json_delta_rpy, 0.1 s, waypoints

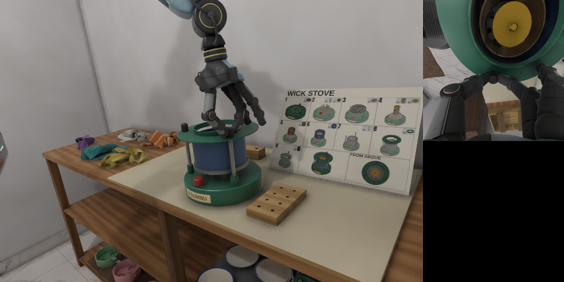R 697 -70 237, 3 -10 -99, 100 9 2, 15, tips 0 -21 175, 30 96 176, 0 18 177, -30 95 177. Camera 294 -673 419, 47 83 -28, 85 -52 -12

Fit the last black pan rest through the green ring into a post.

{"arm": {"position": {"x": 0.0, "y": 0.1, "z": -0.2}, "rotation": {"roll": -0.2, "pitch": -0.5, "yaw": 0.1}, "grip": 0.12, "thumb": {"thumb_x": 0.0, "thumb_y": -0.9, "thumb_z": 0.0}, "index": {"index_x": 0.0, "index_y": -0.6, "index_z": 0.7}, "middle": {"middle_x": 0.0, "middle_y": 0.6, "middle_z": 0.5}, "ring": {"ring_x": 0.0, "ring_y": -0.1, "ring_z": 0.1}}}
